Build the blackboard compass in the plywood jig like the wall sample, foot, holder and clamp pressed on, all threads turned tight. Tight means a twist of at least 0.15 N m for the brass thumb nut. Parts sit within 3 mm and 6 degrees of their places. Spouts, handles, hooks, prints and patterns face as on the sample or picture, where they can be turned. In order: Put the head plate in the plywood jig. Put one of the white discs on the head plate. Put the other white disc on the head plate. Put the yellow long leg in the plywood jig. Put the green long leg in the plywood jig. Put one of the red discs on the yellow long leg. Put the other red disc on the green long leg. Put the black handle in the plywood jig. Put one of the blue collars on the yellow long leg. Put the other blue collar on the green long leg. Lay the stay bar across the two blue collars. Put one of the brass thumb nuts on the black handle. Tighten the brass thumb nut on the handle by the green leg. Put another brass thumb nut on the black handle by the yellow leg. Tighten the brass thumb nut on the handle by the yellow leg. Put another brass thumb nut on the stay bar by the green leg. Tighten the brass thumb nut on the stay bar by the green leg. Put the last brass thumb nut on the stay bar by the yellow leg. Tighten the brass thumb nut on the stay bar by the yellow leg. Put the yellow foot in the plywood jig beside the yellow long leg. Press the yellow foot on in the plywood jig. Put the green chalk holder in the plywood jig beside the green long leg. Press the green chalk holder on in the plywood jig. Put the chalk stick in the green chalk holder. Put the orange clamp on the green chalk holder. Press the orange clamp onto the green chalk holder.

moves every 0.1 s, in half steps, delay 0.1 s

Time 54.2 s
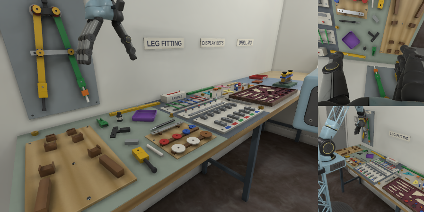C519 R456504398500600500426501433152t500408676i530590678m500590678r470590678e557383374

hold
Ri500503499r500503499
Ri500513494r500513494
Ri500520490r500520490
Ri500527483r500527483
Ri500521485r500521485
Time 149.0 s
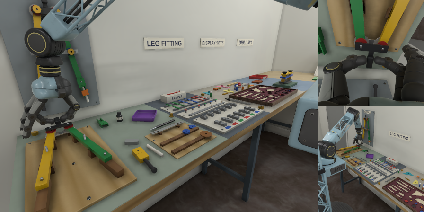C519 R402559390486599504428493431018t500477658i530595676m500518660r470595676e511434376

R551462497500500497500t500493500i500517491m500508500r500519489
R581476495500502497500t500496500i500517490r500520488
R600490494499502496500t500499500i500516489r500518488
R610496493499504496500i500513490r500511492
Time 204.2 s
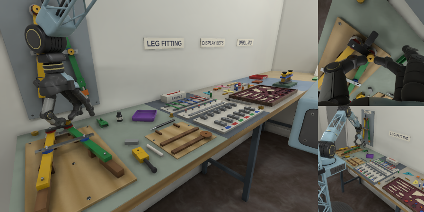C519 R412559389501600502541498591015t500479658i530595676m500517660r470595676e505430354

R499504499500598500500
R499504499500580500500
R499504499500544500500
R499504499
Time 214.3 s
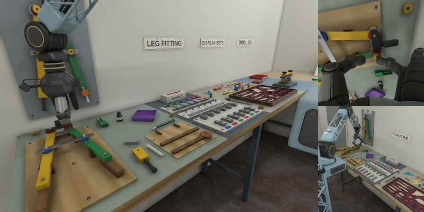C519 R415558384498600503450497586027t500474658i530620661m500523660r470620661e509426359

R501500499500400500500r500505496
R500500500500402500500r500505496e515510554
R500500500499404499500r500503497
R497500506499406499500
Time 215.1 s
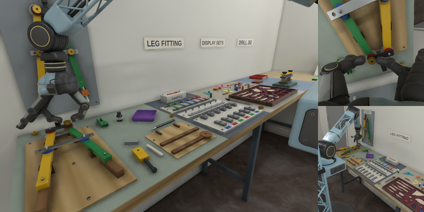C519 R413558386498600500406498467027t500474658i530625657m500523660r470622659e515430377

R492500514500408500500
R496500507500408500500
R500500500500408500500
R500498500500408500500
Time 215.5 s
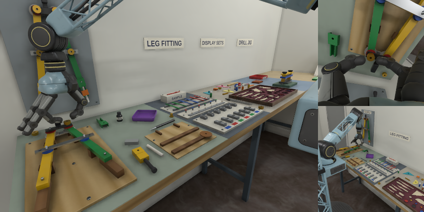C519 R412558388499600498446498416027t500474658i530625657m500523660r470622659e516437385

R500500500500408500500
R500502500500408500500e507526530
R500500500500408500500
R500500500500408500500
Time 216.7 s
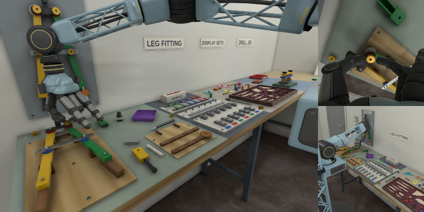C519 R412560389503600499594497466027t500474658i530625657m500523660r470622659e521463407

hold
hold
R500500500500502500500t500502500m500499500r500503497
R500500500500504500500t500505500m500495500
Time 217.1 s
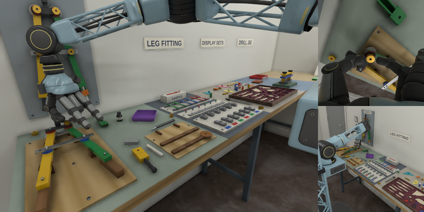C519 R412560388503600499594497466026t500474658i530625657m500523660r470622659e521463407

R500500500500508500500t500505500
R500500500500510500500t500504500m500495500r500503497
R500498500500518500500t500499500m500495500
R500498500500528500500t500499499m500498499
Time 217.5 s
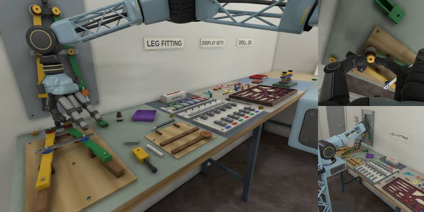C519 R412560388503600499592497460018t500478658i530625657m500519660r470621660e521462407

R501500499500554500500t500502498i500497502m500496497r500502498e495454476
R500502500500576500500i500496504m500496498r500500499e492436462
R500498500500590500500t500503499i500494505m500496499r500499500
R499500501500592500500i500493506
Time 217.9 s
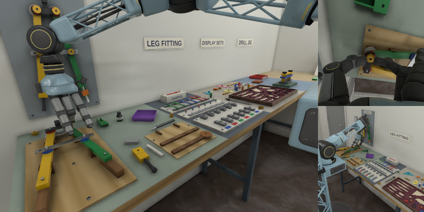C519 R412560388502600498567497426017t500478657i530622659m500518659r470618663e519455402

R499502501500592500500i500495504r500502498
R500502500500590500500i500497502
R501502501500592500500r500504497e500478486
R501502501500592500500i500498501
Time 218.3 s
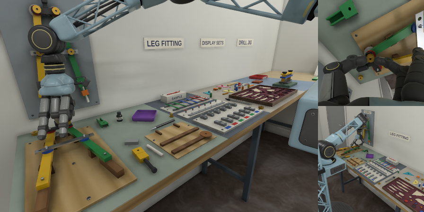C519 R412560388500600498508498400017t500478657i530615665m500518659r470614666e519448398

R500502500500590500500
R500502500500590500500
R500502500499592501500
R500502500499592501500e494478477
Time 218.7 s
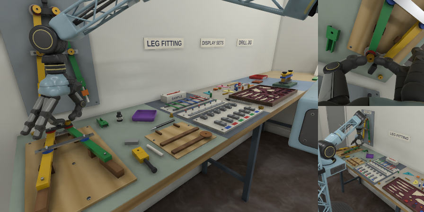C519 R412560388499600498445498416017t500478657i530614665m500518659r470618663e518443394

R500502500499592499500
R500502500499590499500
R500502500500590500500
R500502500500592500500
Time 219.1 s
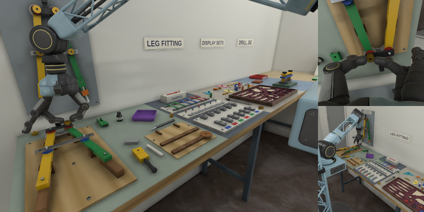C519 R412560389498600499406497467017t500478657i530614665m500518659r470618663e516439388

R500502500500594500500e488484469
R500502500500594500500
R500502500500594500500
R500502500500596500500
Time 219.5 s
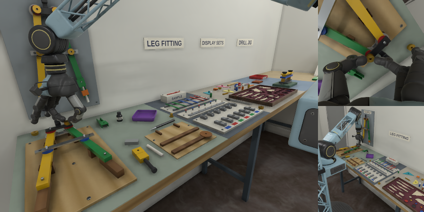C519 R412560389497600501406497533017t500478657i530614665m500518659r470618663e514435381

R500502500500596500500
R500502500500594500500
R500502500500594500500e485496466
R500502500500596500500
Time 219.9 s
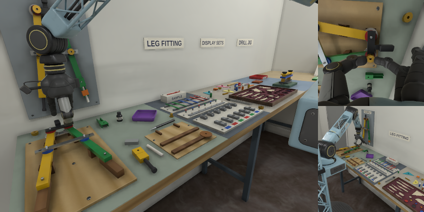C519 R412560389498600503448497585017t500478657i530614665m500518659r470618663e511432373

R500502500500598500500
R501502499500598500500
R500502500500600500500
R500502500500600500500
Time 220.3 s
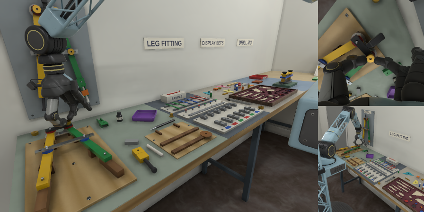C519 R412560389500600503524497597017t500478657i530614665m500518659r470618663e508431363

R499504499500598500500
R499504499500596500500e485506472
R500502500499570499500
R500502500499534499500
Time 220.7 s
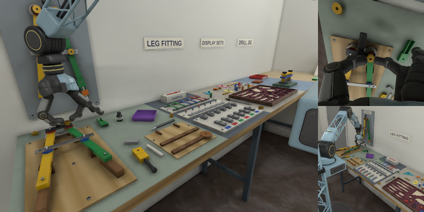C519 R412560389502600502575497566017t500478657i530614665m500518659r470618663e506431358

hold
hold
R499502501500496500500
R500502500500494500500t500501500m500498500
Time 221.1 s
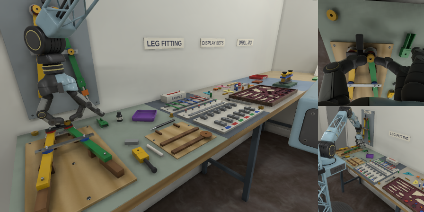C519 R412560389502600502580497560017t500478657i530614665m500518659r470618663e505432357

R500502500500490500500t500499500m500500501
R500502500500480500500m500501500
R499498499500450500500t500499500
R499494499500418500500t500498500m500502500
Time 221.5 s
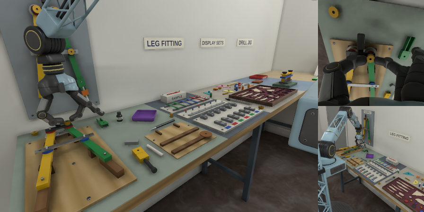C519 R412560389502600502573497568018t500477657i530614665m500518659r470618663e505431358

R504490496500402500500t500497500m500503500
R510492490500398500500t500497500i500504497m500504500r500502498
R513492484500398500500i500507495m500504500r500504496
R514496480500398500500i500508494r500505495
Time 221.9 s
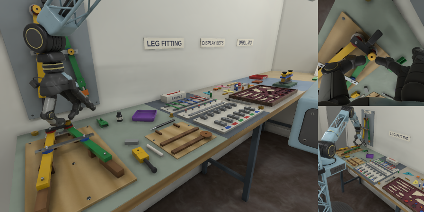C519 R413558387501600503512497599024t500475657i530616664m500522660r470617663e508430363

R515498481500400500500i500506495r500508493e525488538
R511500486500402500500i500504496r500509492
R506498494499402501500t500500501
R503500497499404499500
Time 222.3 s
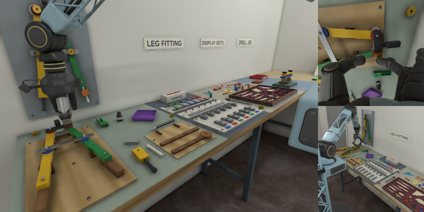C519 R415558384499600503444497583026t500474657i530623658m500524660r470622660e513427370

R500500500500404500500i500501499
R500500500500404500500
R497500503500404500500i500501500e515522548
R494500509500406500500
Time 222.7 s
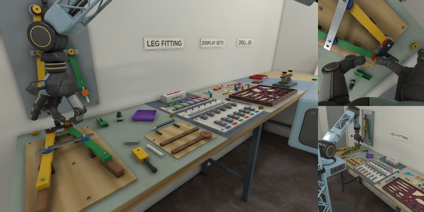C519 R415558384497600501404497528026t500474658i530624657m500524660r470623659e516429378

R492500514500408500500
R487500516500410500500
R486500517500410500500
R487500516500412500500
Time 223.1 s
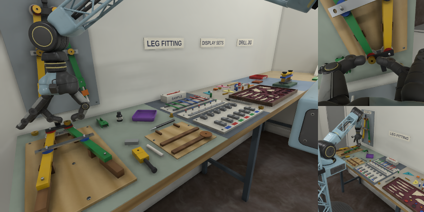C519 R413558387497600500407497463026t500474658i530625657m500524660r470623659e518435387

R494500511500412500500
R496500504500410500500e505534532
R499500501500410500500
R500500500500408500500
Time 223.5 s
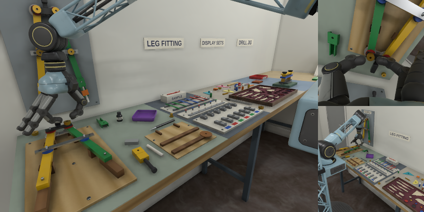C519 R412558388499600498455498411026t500474658i530625657m500524660r470623659e519444395

R500498500500408500500
R503500500500408500500
R500502500500410500500e503528520
R501502499501412501500
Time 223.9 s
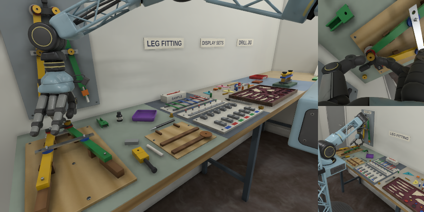C519 R412558388501600497519497402026t500474658i530625657m500524660r470623659e519448399

R500504500500412500500
R500504500500410500500
R500508500500410500500e502538521
R500508500501410501500e506550531
